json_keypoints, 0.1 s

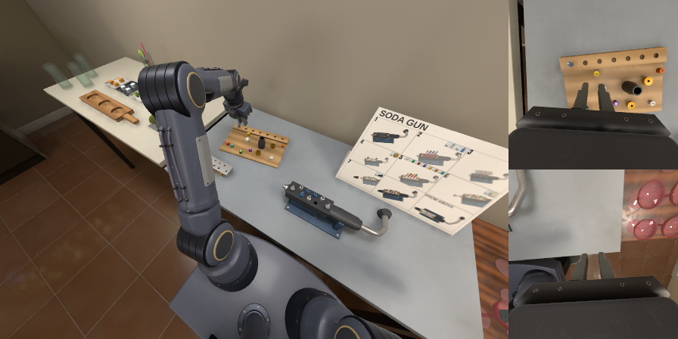R 267 -420 182, 0 0 -100, -1 -100 0, 20. L 541 426 111, 29 0 -96, 0 -100 0, 19. Base. Head 33 54. Camera 33 39 620, 49 31 -81, 54 -84 0
{"right": {"points": [266.7, -419.5, 302.2, 267.1, -399.5, 182.2, 266.8, -439.6, 182.2]}, "left": {"points": [505.9, 426.5, 225.4, 540.7, 406.7, 110.7, 540.9, 445.2, 110.6]}, "base": [0.0, 0.0, 0.000], "head": [0.567, 0.948]}

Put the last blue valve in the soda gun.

{"right": {"points": [266.6, -419.4, 302.3, 267.0, -399.4, 182.3, 266.7, -439.6, 182.3]}, "left": {"points": [527.9, 468.4, 215.3, 563.6, 449.0, 100.7, 563.6, 487.5, 100.7]}, "base": [-0.2, 0.0, 0.000]}
